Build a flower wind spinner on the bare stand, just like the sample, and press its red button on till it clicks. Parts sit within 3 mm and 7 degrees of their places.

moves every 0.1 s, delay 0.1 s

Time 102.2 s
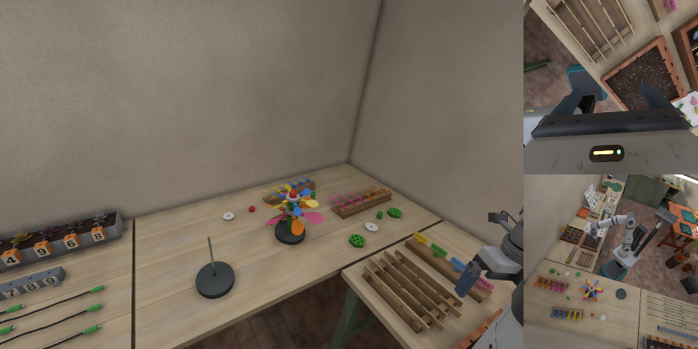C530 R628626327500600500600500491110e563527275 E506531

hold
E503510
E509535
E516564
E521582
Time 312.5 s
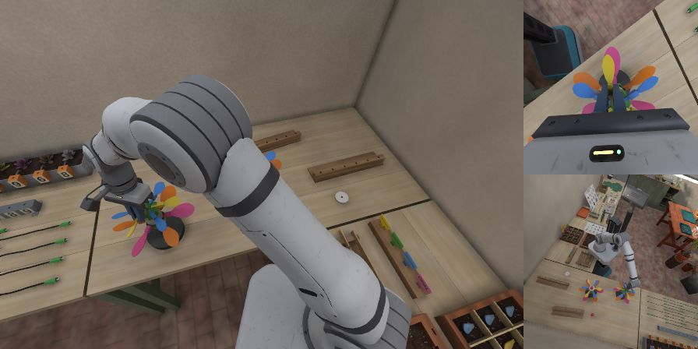C552 R413652321495598480402500522008e483545293 E511553

R498505502
R499506501
R499507500
R500508500
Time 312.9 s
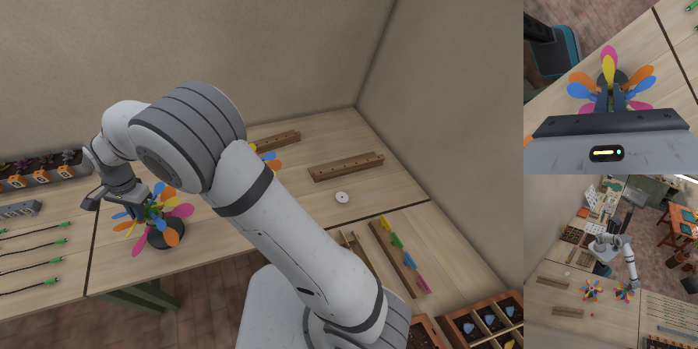C552 R411654322495598480402500522008e482547294 E511553

R500507501
R500504501
hold
hold
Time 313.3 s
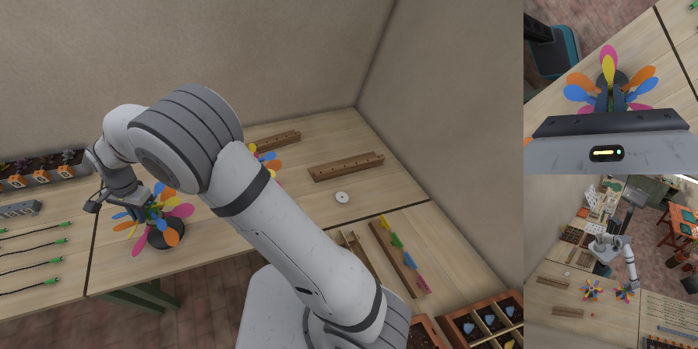C552 R411657322495598480402500522008e481548294 E511553

hold
R500500501500499500512
hold
hold
hold
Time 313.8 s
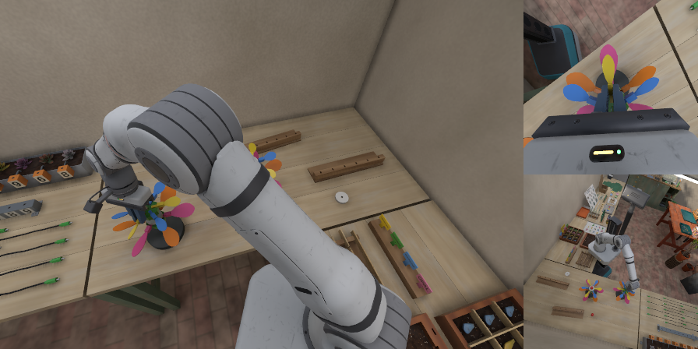C552 R411657322495598480402500521008e480548295 E511553

hold
hold
R501495500
R501485500
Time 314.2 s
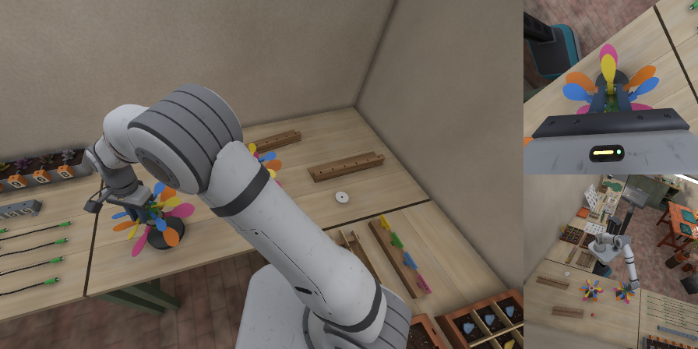C552 R411657322495598480402500521020e481548294 E511553

R506474501501502500540
R516465504502505499540
R532466508503509499540
R548475512504513499536
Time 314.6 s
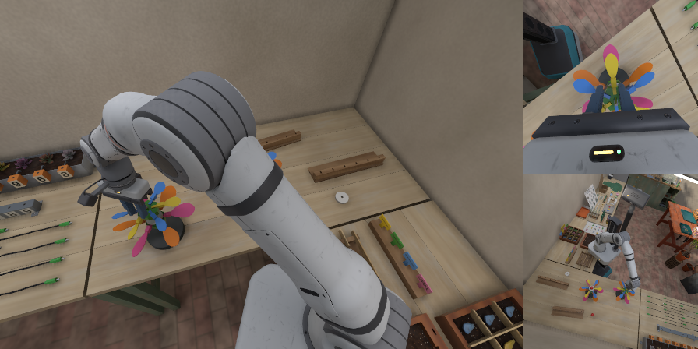C552 R414647323495598482403500524031e486543292 E511553

R558486515505515498500
R562495516505516497500
R562502516505517496500
R562506516505517496500
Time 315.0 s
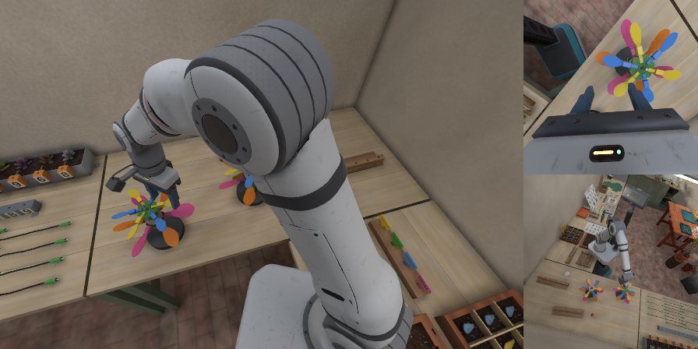C552 R437640329494599490410499545067e502530289 E511553

R563508516505516496500
R563508516505516495500
R562508516505517495500
R561508517505517495500
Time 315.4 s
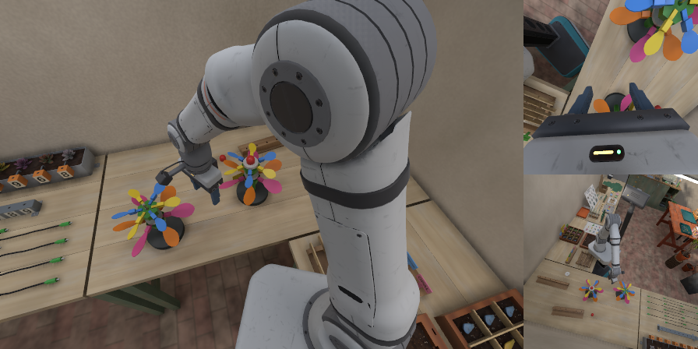C552 R464643336498600498424499565067e515525287 E511553

R562508517504517494500
R563508516504517494500
R562508516504517494500
R562508516503516494500
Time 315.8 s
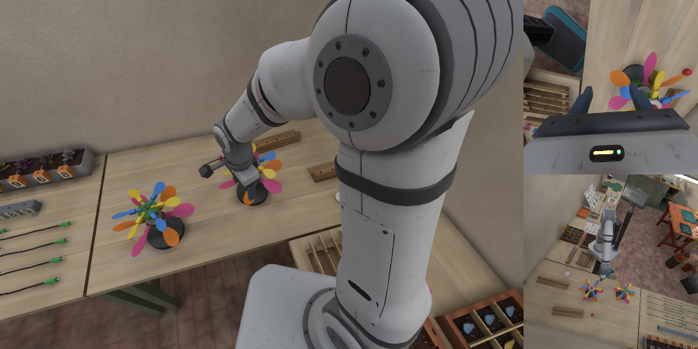C553 R491646344505600504443499582067e525522287 E511553

R562508517502516494500
R562509517502517493500
R562509517502517493500
R562508516502517493500
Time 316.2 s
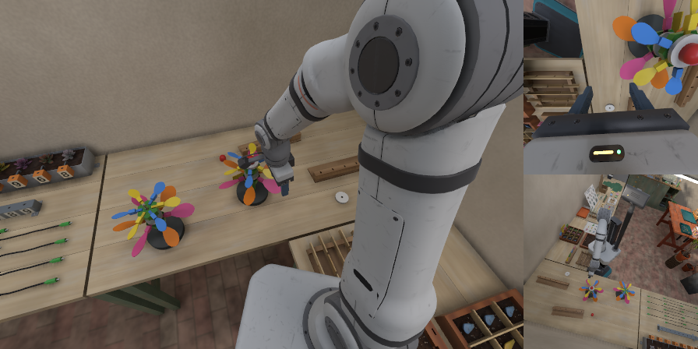C552 R517650351514599505465500594067e531522291 E511553

R562508517502517493500
R562508517501516493500
R562511517500516493500
R561515516500517493500
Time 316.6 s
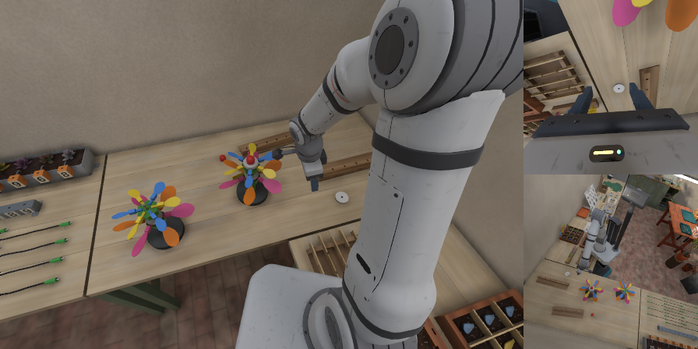C552 R544653358524597503490500599067e539525298 E511553

R559522516500516493500
R555530515500514494500
R547540513500512495500
R538548511499510495500
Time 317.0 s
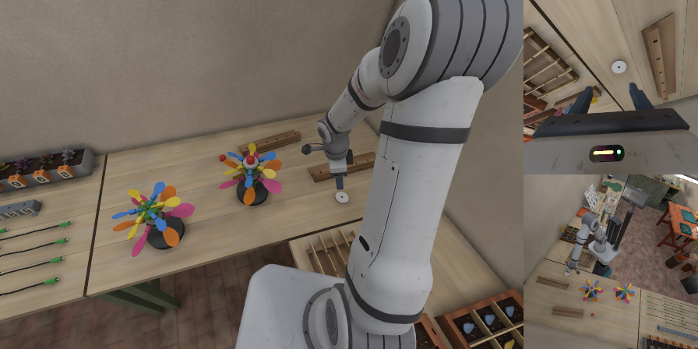C552 R569662365532595496513500599067e548532312 E511553

R526551507499507496500
R515548505500504498500
R507539502
R502527501
